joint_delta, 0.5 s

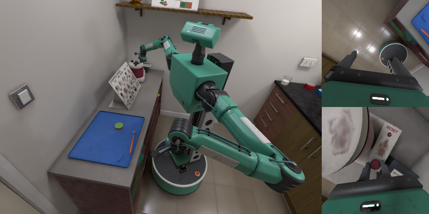R joints 73 107 -113 50 -48 63 95, 134 -945 107, 17 4 -99, 26 -97 0, 30. L joints 10 87 6 126 97 -105 38, 389 447 314, 0 0 -100, 0 -100 0, 110. Torso joints 660. Base. Camera 598 732 900, -32 -71 -63, -93 36 7

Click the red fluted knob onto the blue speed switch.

R509491473493516489492470 B500500500
